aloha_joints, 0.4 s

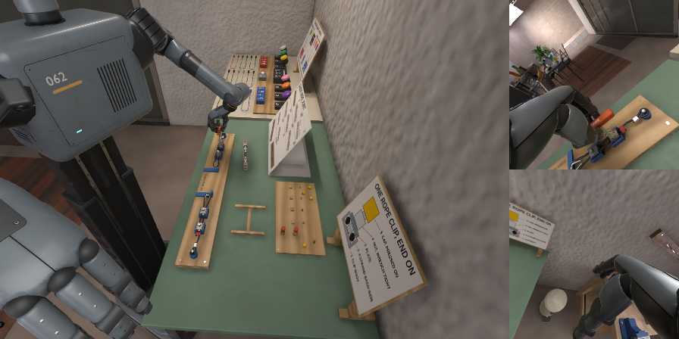R joints 26 50 8 138 55 -115 40, 477 -283 532, 0 0 -100, 100 0 0, 96, tips 17 -13 122, 29 106 123, 6 107 125, -18 107 121. L joints -56 54 14 119 66 -99 -161, 70 498 133, 1 0 -100, 93 36 1, 13, tips 16 -32 124, 25 -62 124, 6 -60 125, -13 -42 57. Torso joints 864. Base. Camera 671 -299 794, -34 65 -68, 88 47 2
[-0.985, 0.938, 0.243, 2.083, 1.159, -1.722, -2.812, 0.14, 0.016, -0.032, 0.124, 0.025, -0.062, 0.124, 0.006, -0.060, 0.125, -0.013, -0.042, 0.057, 0.461, 0.880, 0.132, 2.404, 0.954, -2.008, 0.697, 1.00, 0.017, -0.013, 0.122, 0.029, 0.106, 0.123, 0.006, 0.107, 0.125, -0.018, 0.107, 0.121, 0.864, 0.000, 0.000, 0.000]

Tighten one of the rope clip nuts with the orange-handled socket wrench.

[-1.016, 0.886, 0.366, 2.116, 1.248, -1.793, -2.731, 0.30, 0.017, -0.024, 0.124, 0.026, -0.070, 0.124, 0.006, -0.070, 0.125, -0.013, -0.041, 0.062, 0.464, 0.881, 0.134, 2.403, 0.957, -2.011, 0.697, 1.00, 0.017, -0.013, 0.122, 0.029, 0.106, 0.124, 0.006, 0.107, 0.125, -0.018, 0.107, 0.121, 0.863, 0.000, 0.000, 0.000]
